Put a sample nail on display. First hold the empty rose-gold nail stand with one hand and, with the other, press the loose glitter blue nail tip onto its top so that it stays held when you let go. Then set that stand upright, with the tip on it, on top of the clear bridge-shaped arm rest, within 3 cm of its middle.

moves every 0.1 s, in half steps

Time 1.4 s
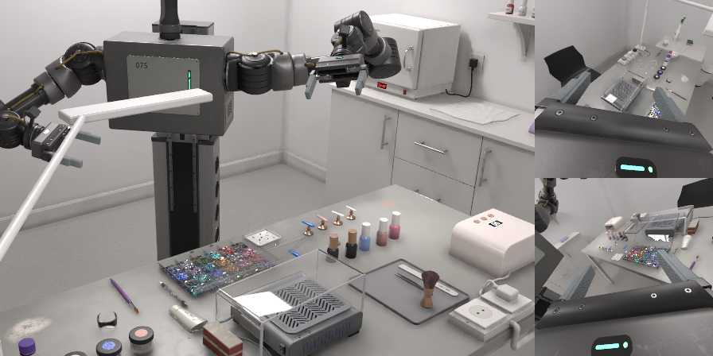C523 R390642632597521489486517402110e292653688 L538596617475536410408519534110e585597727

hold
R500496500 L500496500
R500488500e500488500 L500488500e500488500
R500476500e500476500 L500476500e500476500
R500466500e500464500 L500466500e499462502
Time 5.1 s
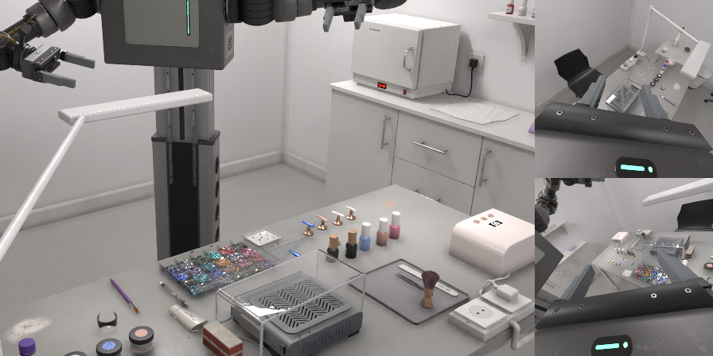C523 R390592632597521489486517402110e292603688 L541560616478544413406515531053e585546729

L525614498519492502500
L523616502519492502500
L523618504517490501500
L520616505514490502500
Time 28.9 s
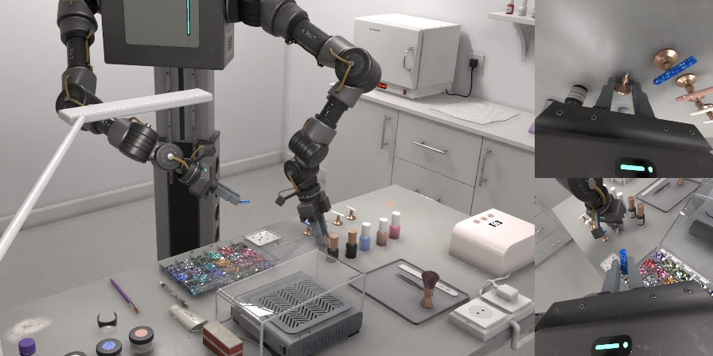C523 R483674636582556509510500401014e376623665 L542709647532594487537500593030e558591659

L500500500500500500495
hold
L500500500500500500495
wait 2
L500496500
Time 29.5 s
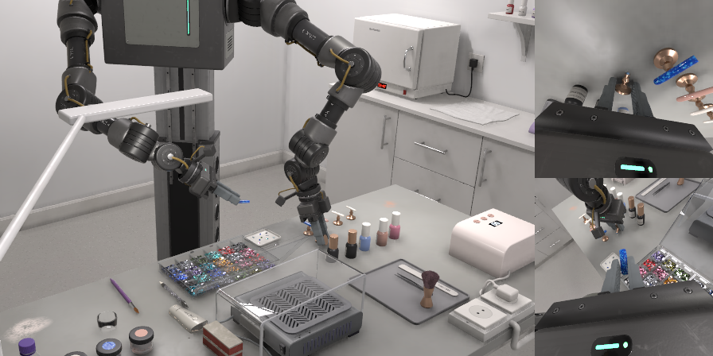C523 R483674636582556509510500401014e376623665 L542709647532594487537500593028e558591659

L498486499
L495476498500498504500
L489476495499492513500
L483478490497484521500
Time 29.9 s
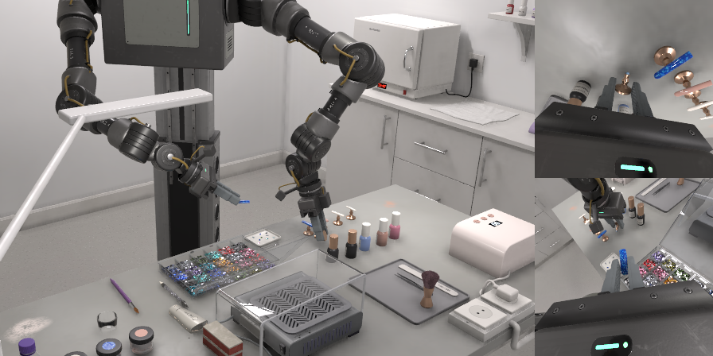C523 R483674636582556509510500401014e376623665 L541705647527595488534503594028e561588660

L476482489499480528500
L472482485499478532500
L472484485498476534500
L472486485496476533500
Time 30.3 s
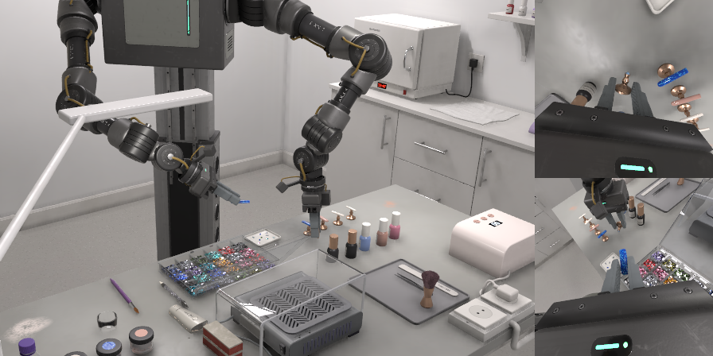C523 R483674636582556509510500401014e376623665 L536702644511599489520509598028e566584665

L472488485495476535500
L472490485495476535500
L474492484496476533500
L473494486498476534500
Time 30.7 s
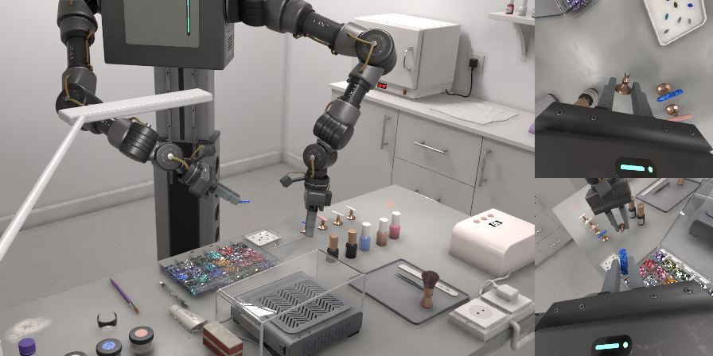C523 R483674636582556509510500401014e376623665 L531700641490599486501514599028e571582671

L472496485497476536500
L472498485496476533500
L472502485496476533500
L472502485496476533500
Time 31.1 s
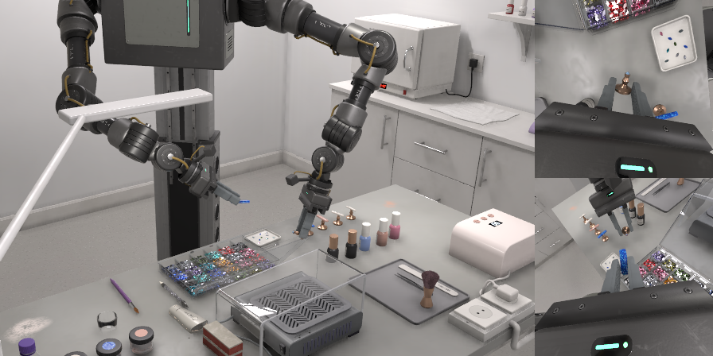C523 R483674636582556509510500401014e376623665 L525700638471594481481514597028e573583675

L473504486495476535500
L474506484495476535500
L474510484496476533500
L473512486496476533500
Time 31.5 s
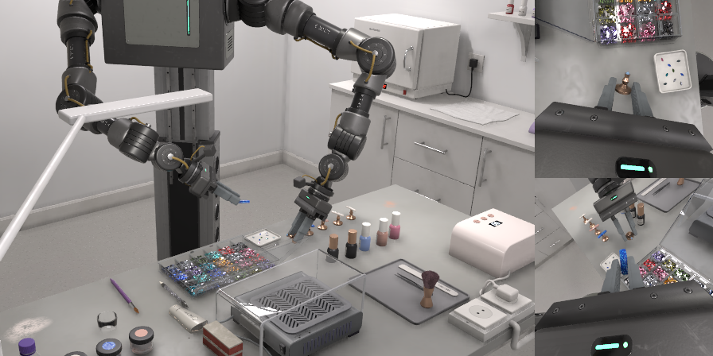C523 R483674636582556509510500401014e376623665 L519702634452583471461509591028e573588678

L473516486496478533500
L475518487497478531500
L479516488497482525500
L485514493498486519500
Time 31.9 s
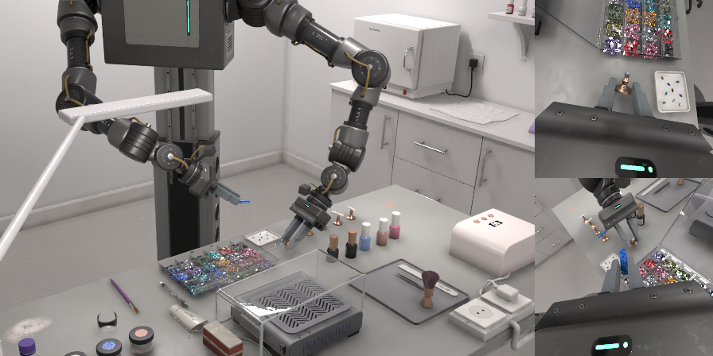C523 R483674636582556509510500401014e376623665 L515705632441572463448501585028e570596679

L493516497e486524496
L496518498
L498514499
L500510500500500500500
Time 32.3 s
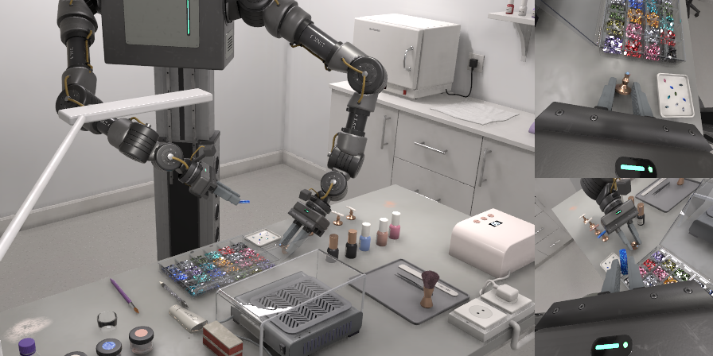C523 R483674636582556509510500401014e376623665 L514708631440570461446500584028e568600679

L504506502
hold
L503504503
L501504503501500498518
hold
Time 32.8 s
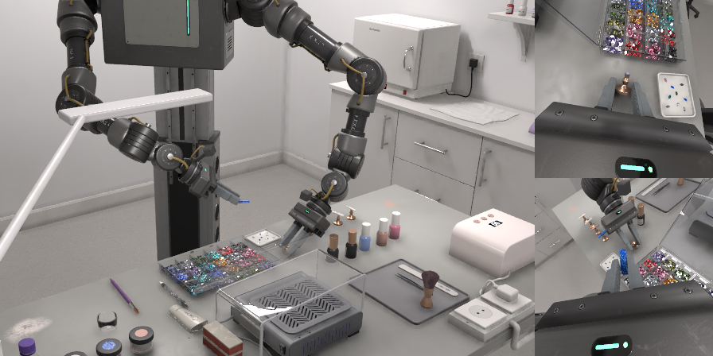C523 R483674636582556509510500401014e376623665 L514708631439569460446500584028e567600679

hold
L501504503
hold
hold
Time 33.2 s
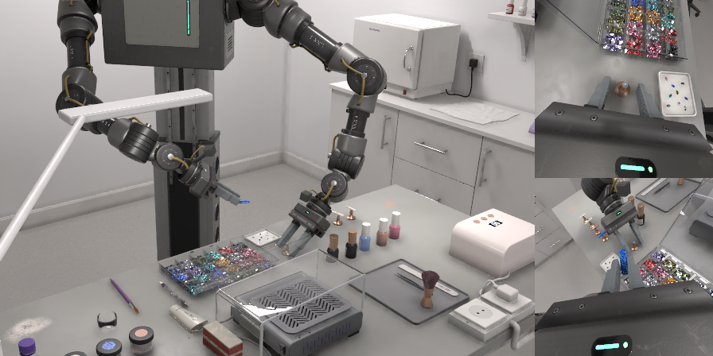C523 R483674636582556509510500401014e376623665 L515709632440570461446500584046e567600679

hold
L504502502
L507502503
hold
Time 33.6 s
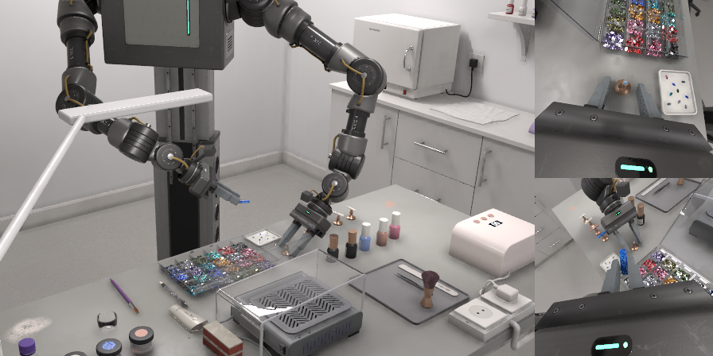C523 R483674636582556509510500401014e376623665 L516709632440570461446500584046e567601679

L504500502
hold
hold
hold
L495500498
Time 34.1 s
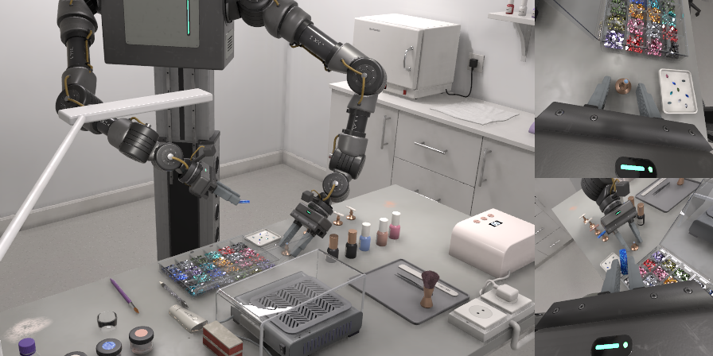C523 R483674636582556509510500401014e376623665 L516709632440570461446500584046e567601679

L491500496500500500494
hold
L496500498
hold
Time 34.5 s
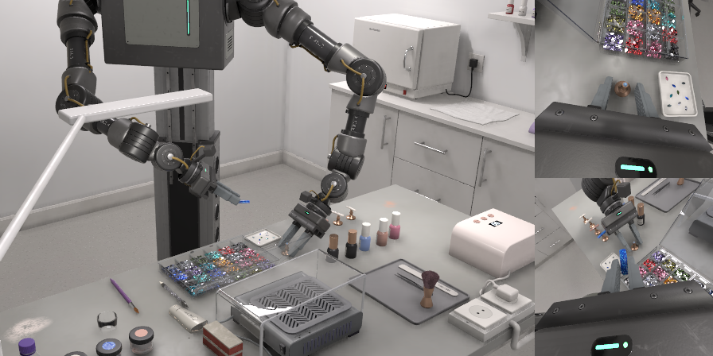C523 R483674636582556509510500401014e376623665 L515709632440570461446500584040e567601679

L500500500500500500494
hold
L500500500500500500494
hold
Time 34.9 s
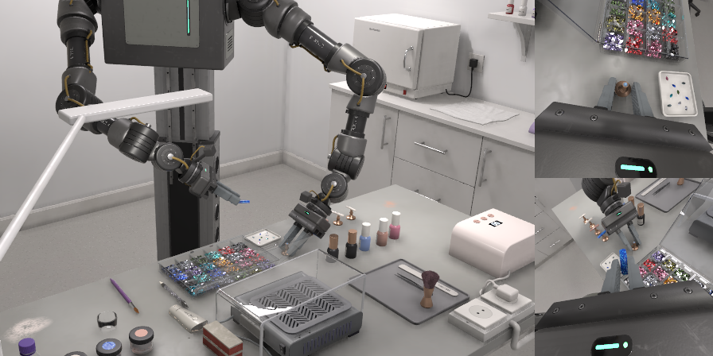C523 R483674636582556509510500401014e376623665 L515709632440570461446500584028e567601679

L498500499500498500494
hold
L499496502
L499484502500502500500
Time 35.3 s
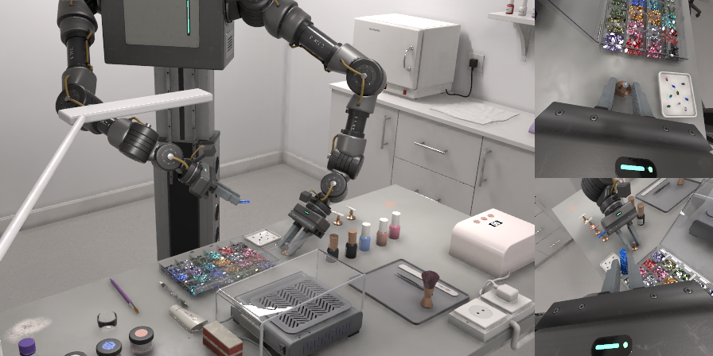C523 R483674636582556509510500401014e376623665 L515709632440570461445500584028e567601679

L497466501500504500500
L494450504500510500500
L487440505500514500500
L479440508500520500500
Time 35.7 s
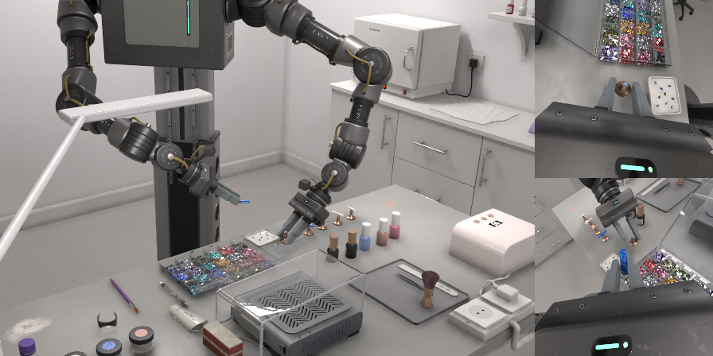C523 R483674636582556509510500401014e376623665 L513699632438570465451501587028e571594679

L471444511502522501500
L461452513501528503500
L456458515500532500500
L449464517500538500500
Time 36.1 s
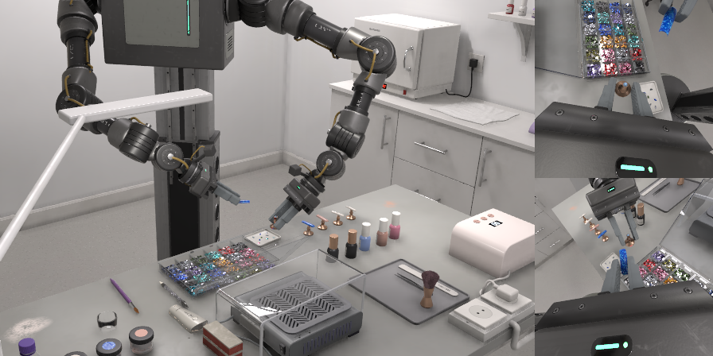C523 R483674636582556509510500401014e376623665 L505690635432570477469501595028e573587678

L446468518500536500500
L441470513502530501500
L439474508502522501500
L447480500500514500500
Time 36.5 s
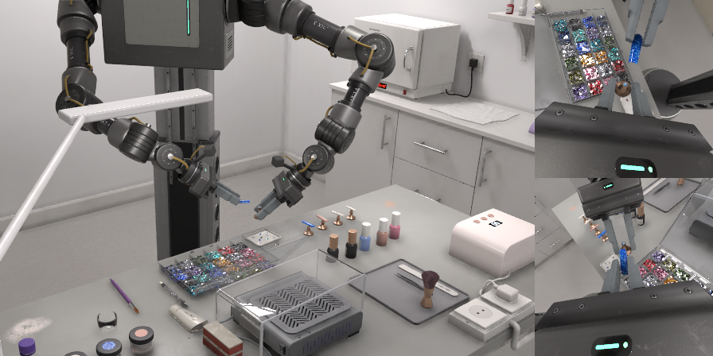C523 R483674636582556509510500401014e376623665 L494685637429569491487500599028e571585673

L459490499e485502476
L477496498500502500500
hold
hold
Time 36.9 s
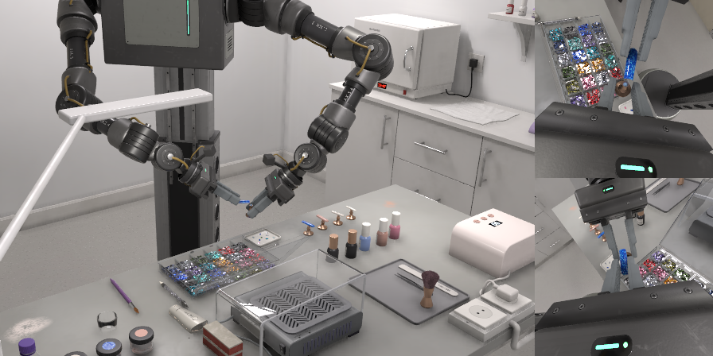C523 R483674636582556509510500401014e376623665 L490684637429570492489500599028e569585669

hold
R513500501 L500500500
R523502502
R530502502
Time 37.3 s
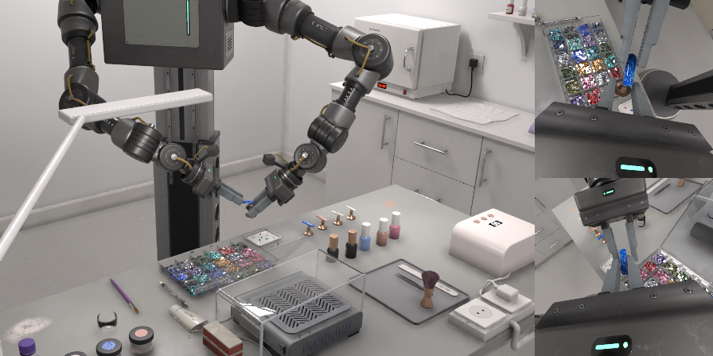C523 R485674636582556509511500401014e379622665 L490684637429569492489500599028e569585669

R528504501
R523506502
R515510500
R506510501e509494495
